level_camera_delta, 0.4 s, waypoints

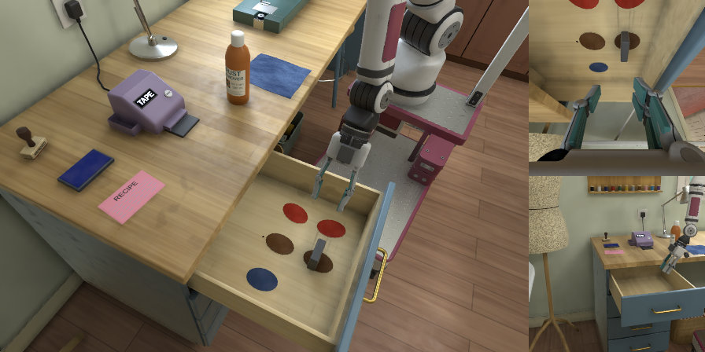R 186 627 448, -24 84 -48, 90 0 -44, 53. Camera 856, 4 78 63, 100 -5 0

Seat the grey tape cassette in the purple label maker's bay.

R518615481494498503501
